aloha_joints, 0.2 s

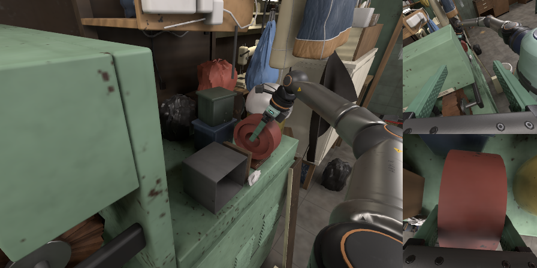R joints 85 90 -74 60 -84 80 -33, 392 -683 111, 39 1 -92, 5 -100 1, 64. L joints 77 37 -8 109 -52 89 -21, 295 113 451, -8 -96 -27, -94 16 -29, 80. Torso joints 347. Camera 102 -67 489, 59 -63 -50, -73 -68 0
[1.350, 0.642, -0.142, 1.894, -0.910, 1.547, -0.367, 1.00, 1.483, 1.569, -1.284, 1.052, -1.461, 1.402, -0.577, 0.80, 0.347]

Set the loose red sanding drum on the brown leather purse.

[1.347, 0.644, -0.139, 1.896, -0.908, 1.547, -0.367, 1.00, 1.480, 1.576, -1.284, 1.062, -1.457, 1.397, -0.574, 0.68, 0.348]
